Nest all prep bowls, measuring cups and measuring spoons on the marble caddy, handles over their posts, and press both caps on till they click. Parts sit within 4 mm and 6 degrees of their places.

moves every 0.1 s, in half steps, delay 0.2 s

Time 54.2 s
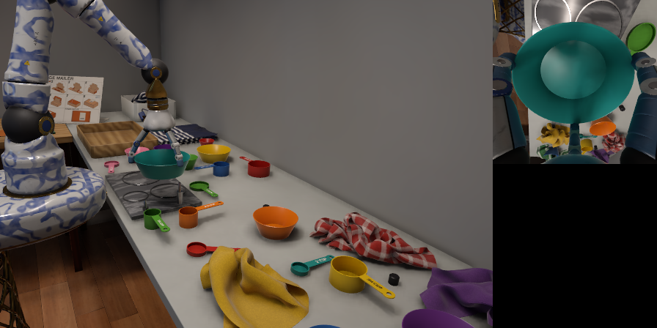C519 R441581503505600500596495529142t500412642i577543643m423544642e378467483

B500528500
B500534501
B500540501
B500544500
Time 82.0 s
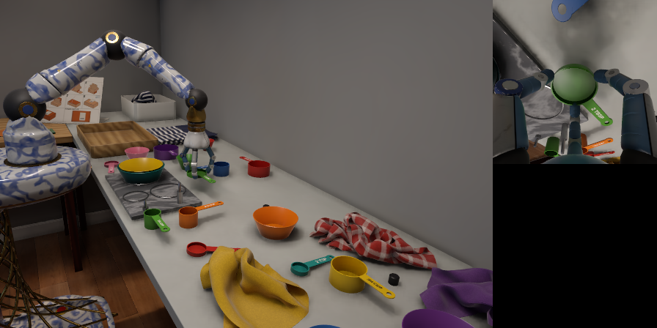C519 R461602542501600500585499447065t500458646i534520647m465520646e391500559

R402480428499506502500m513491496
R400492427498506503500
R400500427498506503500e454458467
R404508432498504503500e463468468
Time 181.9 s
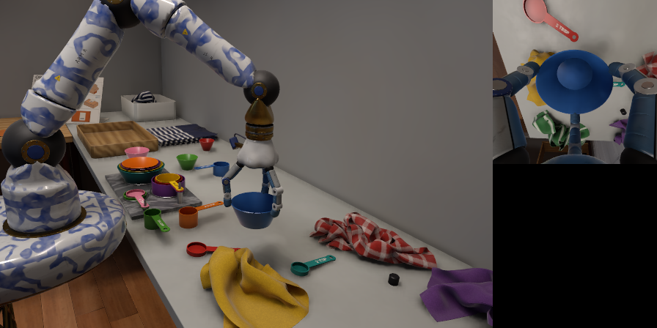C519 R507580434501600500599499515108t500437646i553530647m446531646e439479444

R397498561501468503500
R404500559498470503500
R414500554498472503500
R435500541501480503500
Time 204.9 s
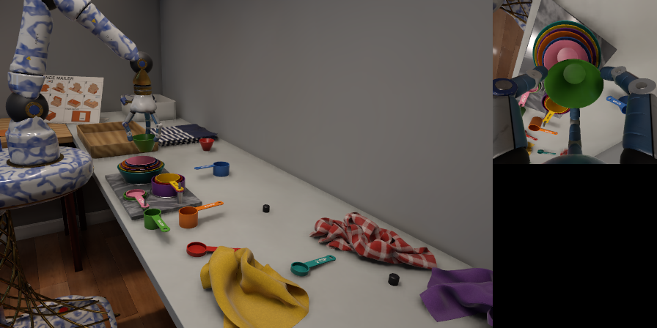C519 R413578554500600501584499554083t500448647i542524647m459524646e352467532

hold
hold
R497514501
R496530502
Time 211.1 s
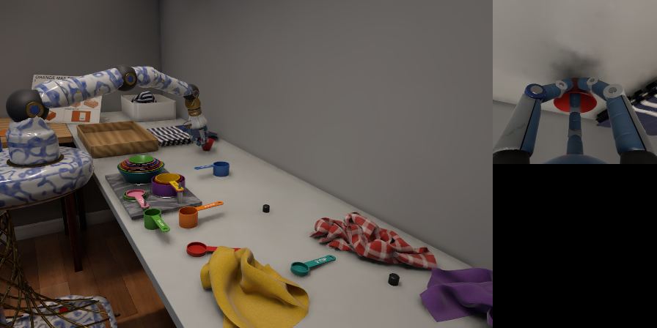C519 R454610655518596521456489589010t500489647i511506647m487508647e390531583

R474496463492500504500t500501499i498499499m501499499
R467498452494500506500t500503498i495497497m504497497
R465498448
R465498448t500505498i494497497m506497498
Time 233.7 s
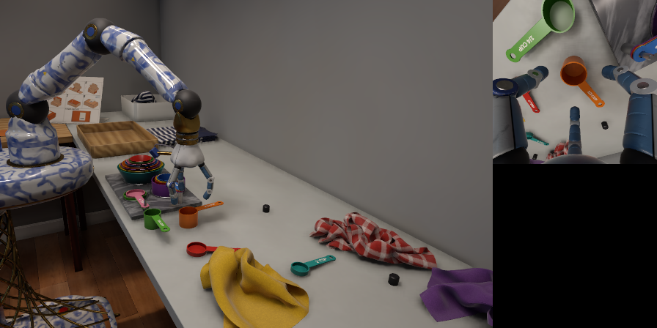C519 R463597477500600500554500584087t500449647i545526647m456526647e401496512

R500548500t500505500i496498500m504498500
R497526501t500505500i496498500m504498500
R498508499t500505500i496498500m505498500
Rt500505500i496497500m504498500
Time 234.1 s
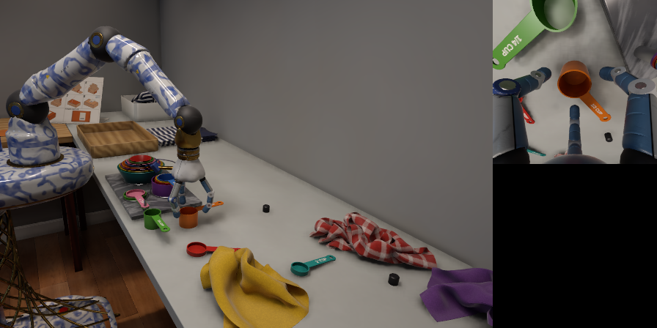C519 R464608477500600500553500584078t500454647i541524647m459523647e405501510

R500500500t500506500i496497500m504498500
Rt500506500i496497500m504497500
Rt500506500i495498500m504497500
Rt500506500i495498500m504497500
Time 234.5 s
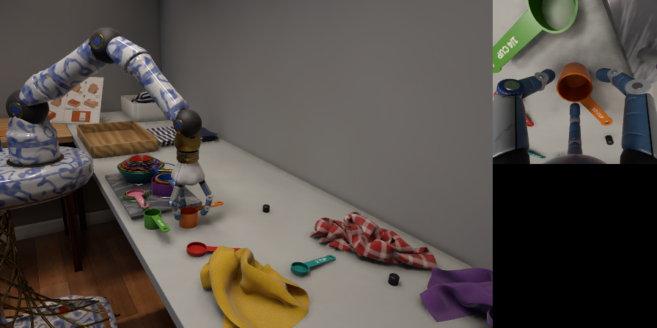C519 R464610477500600500554500584067t500460647i537521647m464521647e405502510

Rt500506500i495498500m505498500
Rt500506500i495497500m505498500
Rt500506500i495497500m505498500
Rt500501500i499499500m500499500
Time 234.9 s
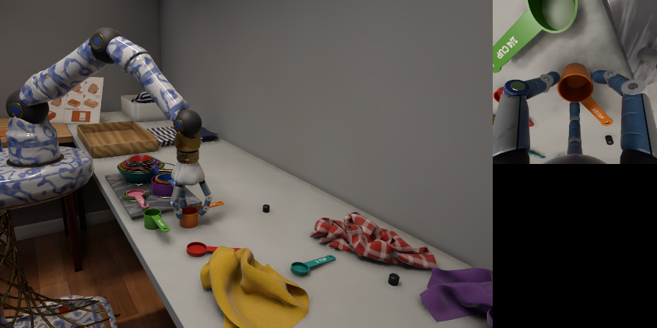C519 R464610477500600500554500584055t500467647i532519647m468518647e405502510

Rt500505498i495497498m505497498
Rt500508497i491495497m509494497
Rt500511496i488493496m513492496
hold
hold
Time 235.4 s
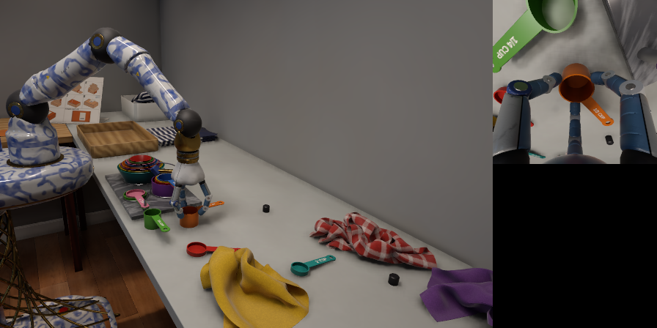C519 R464610477500600500554500584050t500470647i529517647m470518647e405502510

R500478500
R499454502500502500500
R497426508500508500500
R493408517502516501500
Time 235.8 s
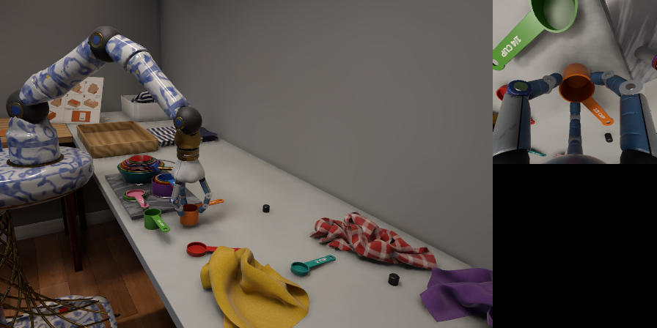C519 R464608477500600500554500584049t500471647i529517647m470518647e404501510

R485408533502532501500
R475422548499548502500
R468448563499562502500
R465474571499570502500e466470559
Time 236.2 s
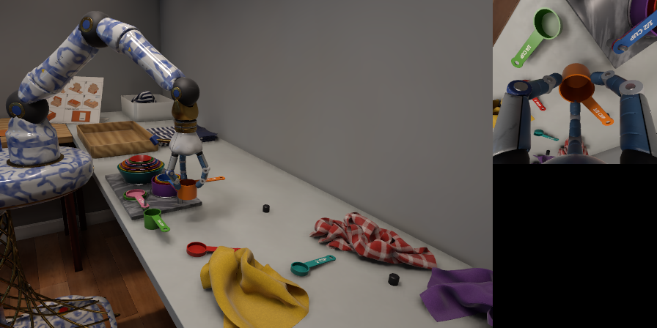C519 R461588482501600500569499573049t500471647i529517647m470518647e397492514

R466490573501570503500
R465496575502570501500
R463498574500572500500
R464498572499572502500
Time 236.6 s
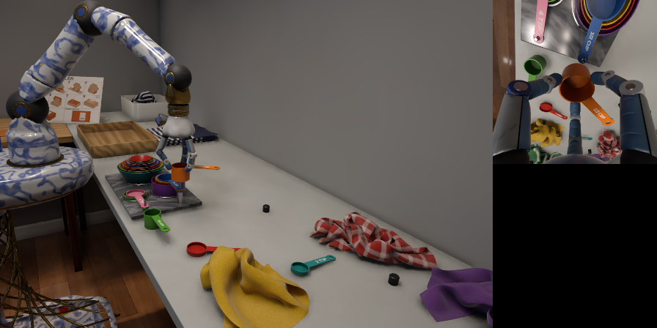C519 R454582498500600500596500529049t500471647i529517647m471518647e389484526

R464500572501570503500
R465502571502570501500
R469508566502564501500
R472516556501554503500
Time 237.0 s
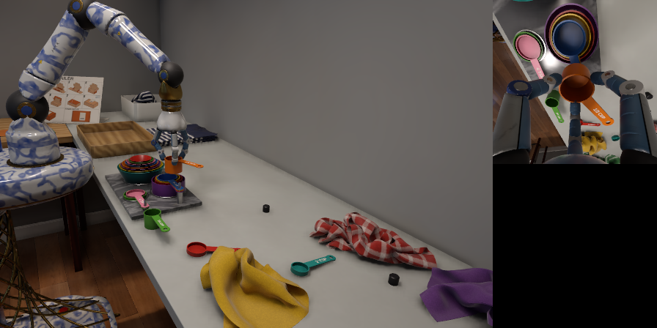C519 R446583514500600500597500474049t500471647i529517647m471518647e380479536

R481524536499538502500
R490528519500520500500
R497518508
R499506502
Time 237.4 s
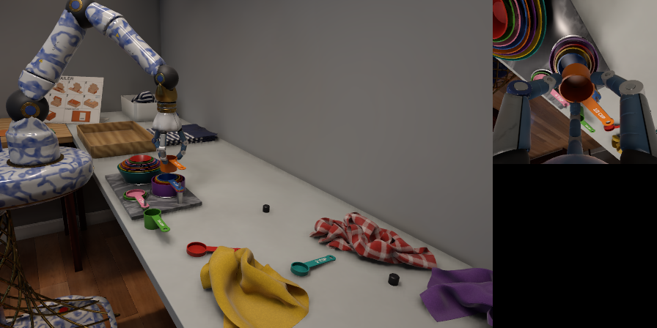C519 R440587524500600500581500442049t500471647i529517647m471518647e376478543

hold
hold
R496506502
R492514504499500497500
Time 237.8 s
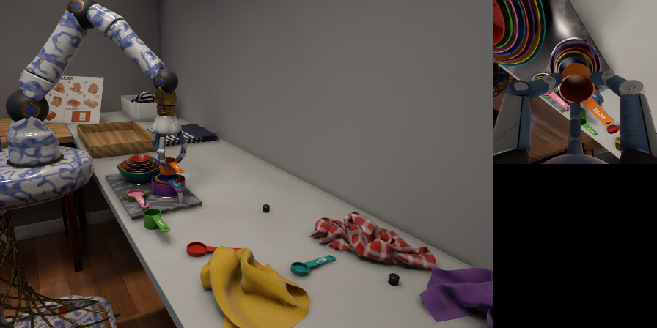C519 R440588525500600500581500441049t500471647i529517647m471518647e376479543

R493522503
R497528501e511510512
R500532500
R500532500
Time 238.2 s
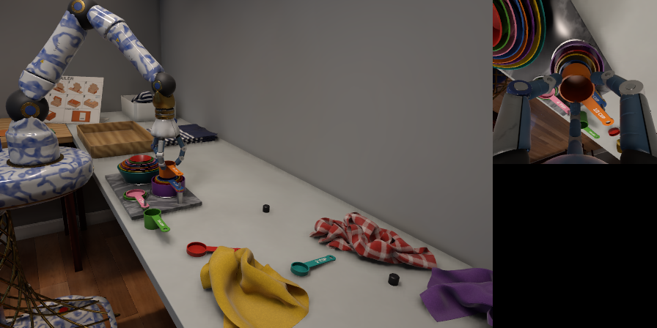C519 R439592525501600500581499441049t500471647i529517647m471518647e377479544

R500528500
R500524500
R500514500
hold
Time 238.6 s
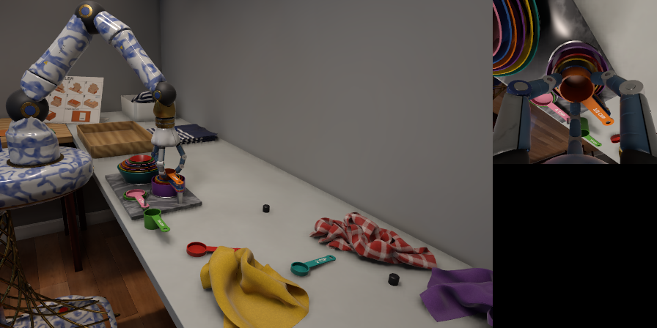C519 R439599526501600500581499441049t500471647i529517647m471518647e381482546

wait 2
Rt500507498i491495497m509494497
Rt500502499i497498499m503498499
Rt500499500i501500500m499500500
Rt500499500i501501500m499501500
Rt500498500i502501500m498501500
Rt500498500i502501500m498501500
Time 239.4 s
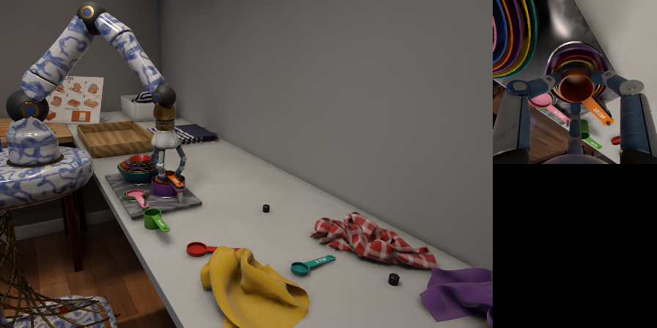C519 R439600525501600500581499441052t500469647i530518647m469518647e382483546

Rt500493500i505503500m495502500
Rt500488500i509505500m491505500
Rt500486500i511506500m490506500
Ri507504500m493504500
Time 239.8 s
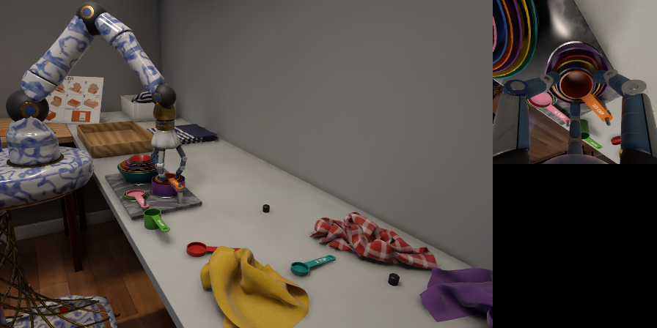C519 R439600525501600500581499441060t500465647i533520647m466520647e382483546

Rm497501500
hold
R498496499
R499480494
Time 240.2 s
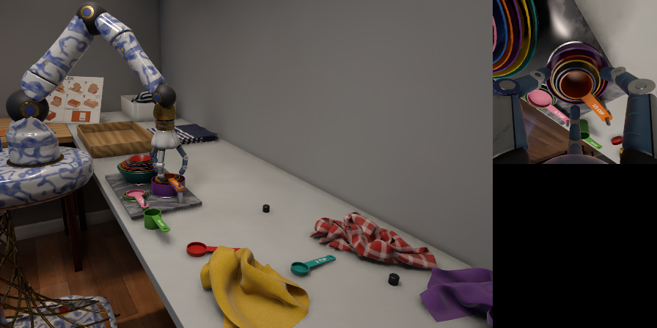C519 R439600525501600500581499441080t500453647i542524647m458524647e382483546

R499462483
R502458451500502500500
R501464415
R501476393499502502500
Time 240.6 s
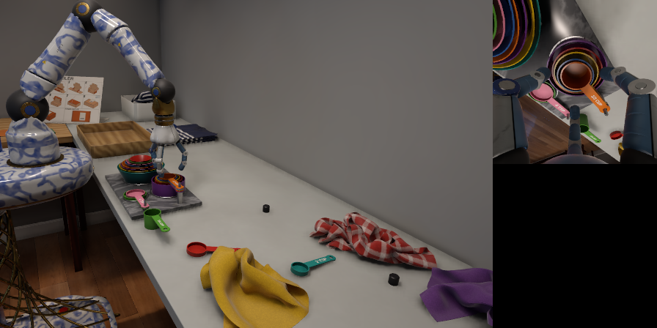C519 R439595522501600500581499441080t500453647i542524647m458524647e379481544

R502490384499502502500
R502500381
R499502382500502500500
R500508387500504500500
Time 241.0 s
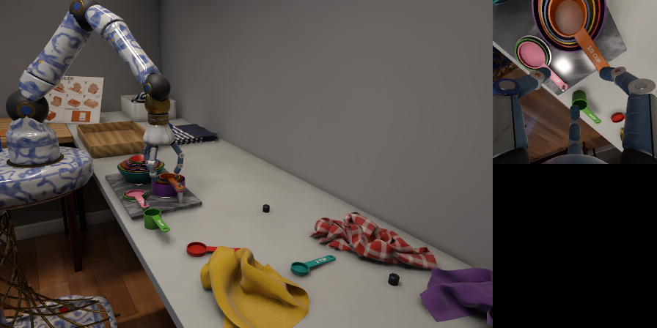C519 R439591498501600500580499440080t500453647i542524647m458524647e382480535

R500518402
R500526435
R499528466
R501518488
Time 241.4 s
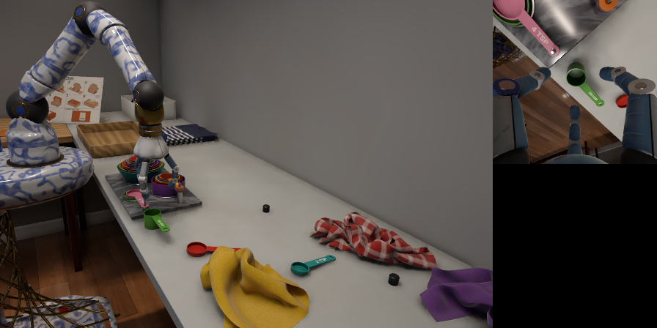C519 R439594476500600501579500438080t500453647i542524647m458524647e390485523

hold
hold
hold
R500514500t500503500i498498500m502499500
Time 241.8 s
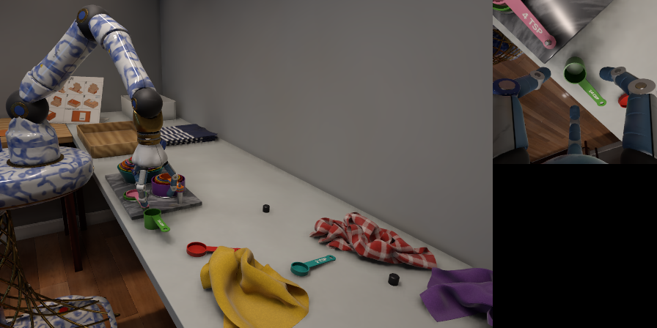C519 R439597473500600500579500438080t500453647i542524647m458524647e393487520

R500530500t500505500i496497500m504498500e519518503
R501542498t500505500m504498500e524524499
R500548500499500502500t500505500i496498500m504498500e524524492
R500542500t500505500i495498500m504497500e520520492
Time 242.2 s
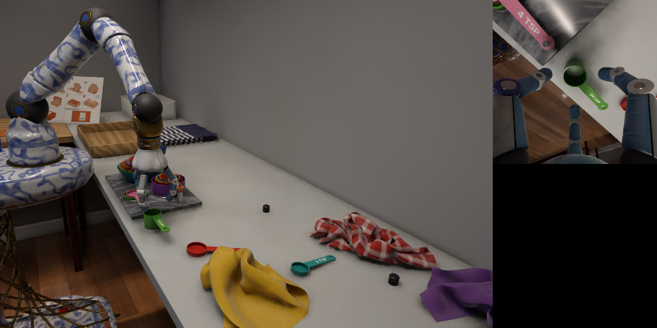C519 R439601473500600500579500438074t500456647i540523647m460523647e395489521

R500530500t500506500i495498500m505497500e512514493
R500514500t500506500i496497500m505497500e505508496
R500502500t500506500i496497500m505497500e500502500
Rt500506500i496497500m505497500e500498500
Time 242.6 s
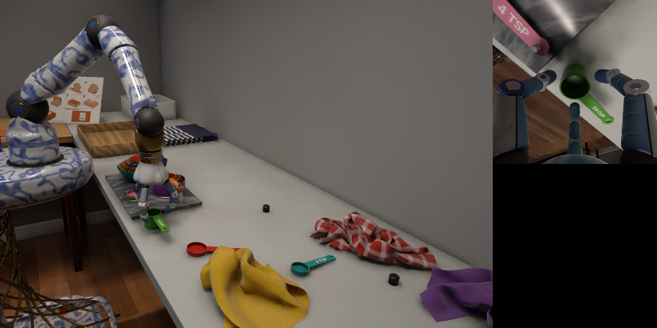C519 R439610473499600500579500438063t500462647i535520647m465520647e399493519

Rt500506500i495497500m505497500
R500500500t500506500i495497500m505497500
Rt500506500i495497500m505497500
Rt500506500i495497500m505497500
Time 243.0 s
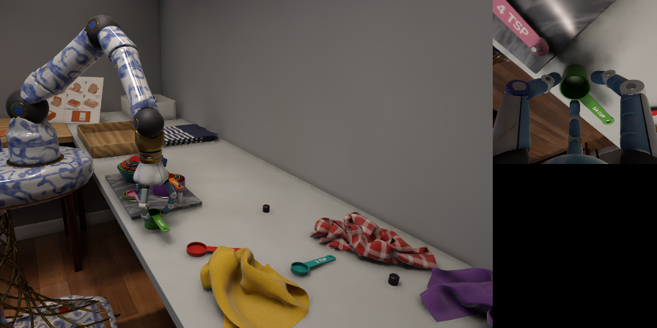C519 R439609473500600500579500438050t500469647i530517647m471517647e399493519

Rt500501500i495497500m501500500
Rt500504498i496498498m504497498
Rt500507497i492496497m509495497
Rt500508497m510494496
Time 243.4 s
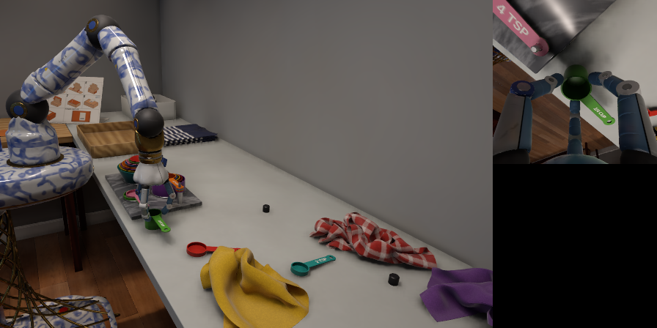C519 R439609473500600499579500438045t500472648i527515647m472516648e399493519

Rt500508497i491495497m511494496
Rt500509497i490494496m511493496
Rt500510497i489493496m512492496
hold
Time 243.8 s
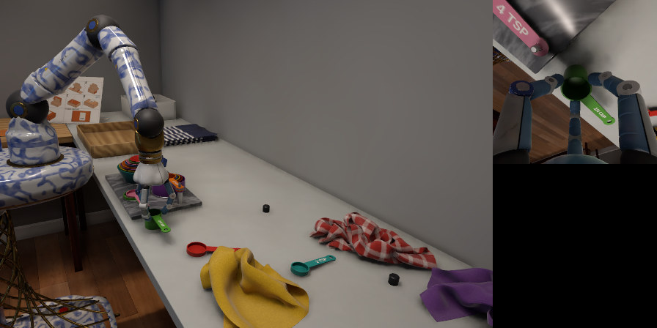C519 R439610473500600500579500438043t500473647i526515647m473516647e399494519

R500496500t500509497i489494496
R500480500
R501458503
R500432514
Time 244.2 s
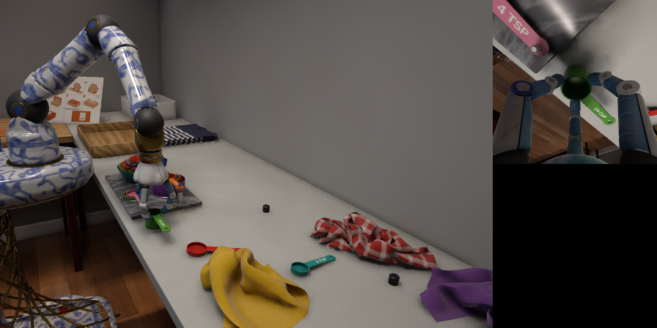C519 R439609473500600500578500438042t500473647i526515646m473516647e399493519

R501414527
R500418555
R501432582
R500456601
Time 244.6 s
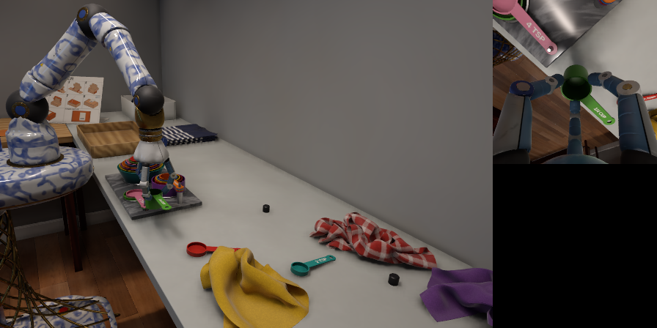C519 R440593477500600499578499438042t500473647i526515646m473516647e392486523

R501480611
R501494614e470492552
R503498615
R501502606
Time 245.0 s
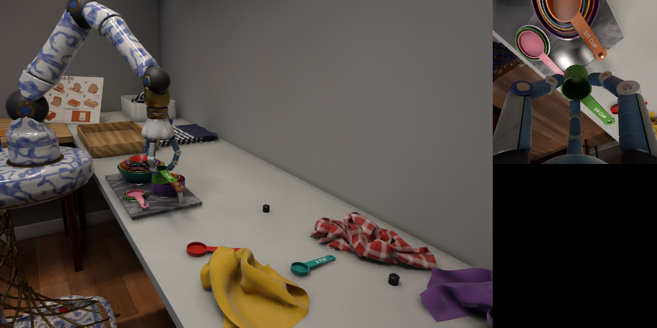C519 R440585500500600499579499438042t500473647i526515646m473516647e381479533

R500504594
R500512565
R500518536
R502512516
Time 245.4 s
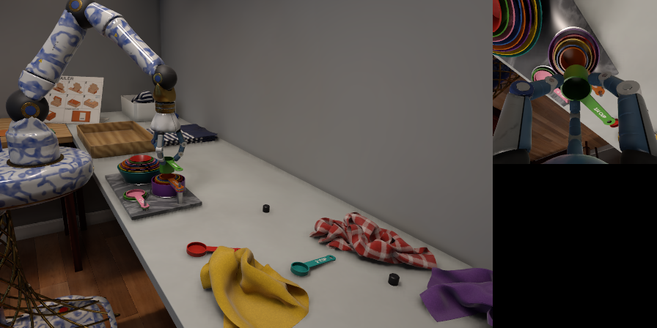C519 R440586522500600499579500438042t500473647i526515646m473516647e376479543

hold
Rm512491495
hold
R498502499
R494508501
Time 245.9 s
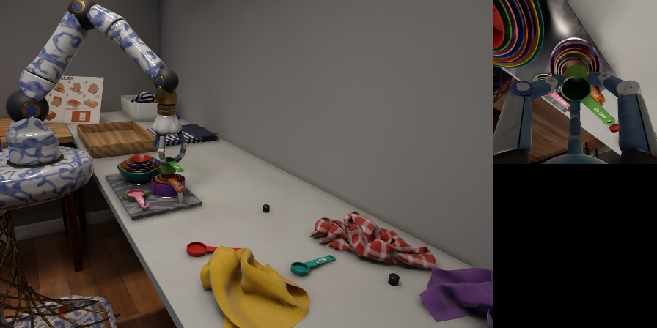C519 R440588525500600500579500438042t500473647i526515646m473516647e376480545

R493516503
R496522502
R500526500
R500530500
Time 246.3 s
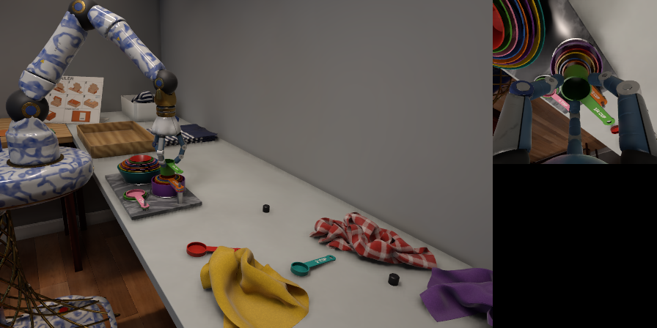C519 R439590525500600500579500438042t500473647i526515646m473515647e377480545

R500530500
R498526499
R498522499
R499512502
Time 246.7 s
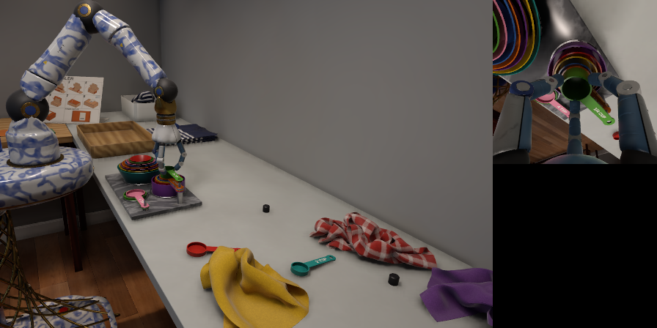C519 R439597525499600500579500438042t500473647i526515646m473515647e380482546

hold
hold
hold
R501500498t500505498i494497498m506496498
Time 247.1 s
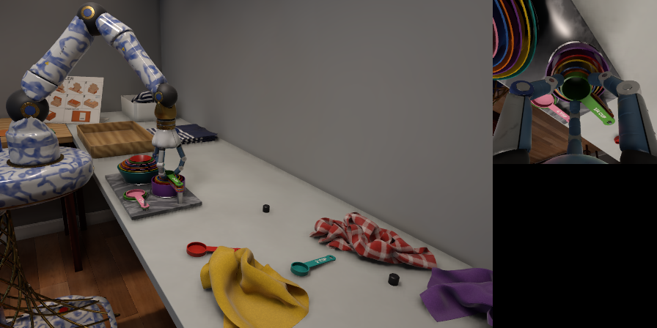C519 R439600526500600500579500438042t500473647i526515646m473515647e382483546

Rt500499500i499500500m501500500
Ri501500500m499500500
Rt500499500i502501500m499501500
Rt500498500i502501500m498501500
Rt500497500i502502500m498501500
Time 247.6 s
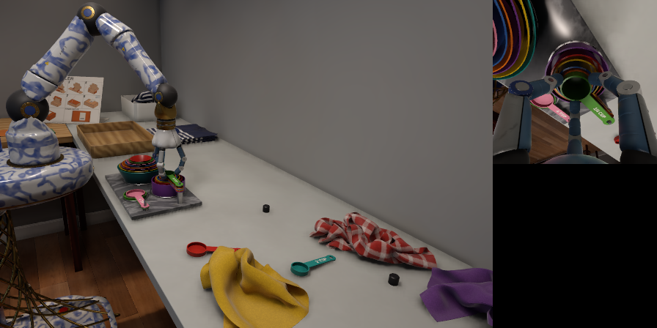C519 R439600525500600500579500438045t500472647i527515647m472516647e382484546

Rt500490500i507504500m493504500
Rt500486500i511507500m489506500
Rt500482500i515508500m486508500
Ri510506500m490506500
